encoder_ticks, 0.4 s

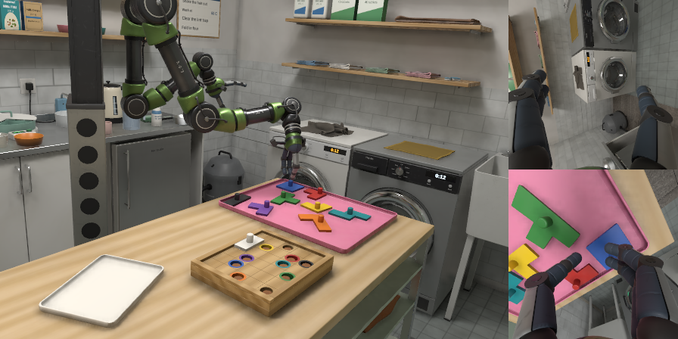R joints -6 20 80 -41 -104 -88, 579 -240 77, -1 -1 -100, 8 100 -1, 33, tips 0 -26 145, 12 24 146, -12 25 147. L joints 4 -8 138 -2 -106 5, 519 272 273, 88 16 -44, -44 -8 -90, 126, tips 0 75 145, 12 -74 147, -12 -74 147. Torso joints 740. Base. Camera -104 -1622 548, 35 89 -29, 94 -34 7
1981,2274,2954,1581,864,1042,33,0,-26,145,12,24,146,-12,25,147,2099,1955,3619,2021,840,2101,126,0,75,145,12,-74,147,-12,-74,147,740,0,0,2048

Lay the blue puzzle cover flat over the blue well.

1943,2321,2841,1594,896,1114,34,0,-26,145,12,24,146,-12,25,146,2099,1954,3620,2022,840,2101,126,0,75,145,12,-74,147,-12,-74,147,740,0,0,2048
